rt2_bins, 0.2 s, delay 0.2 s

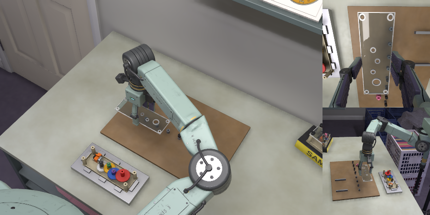R 683 266 117, 1 0 -100, 99 14 1, 59. Base. Camera 148 -277 1148, 46 40 -80, 66 -75 1

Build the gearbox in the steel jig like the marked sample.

0 92 123 128 128 128 128 149 128 128 128
